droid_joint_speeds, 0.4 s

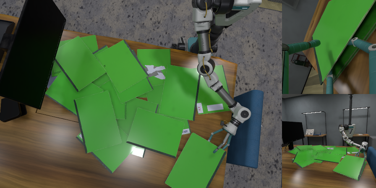R joints 59 -6 -65 42 -27 -76 -84, 879 -79 47, 77 -55 -34, -28 19 -94, 55, tips 0 -30 200, 30 19 200, -30 20 200. Torso joints 263. Base. Camera 870 -551 1418, -25 0 -97, -1 100 1

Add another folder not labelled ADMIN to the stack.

[-0.03, 0.00, 0.26, 0.38, 0.29, -0.27, -0.37, 0.45, 0.000, -0.047, -0.001, 0.027, 0.018, 0.000, -0.039, 0.019, -0.001, 0.000, 0.000, 0.000, 0.000]
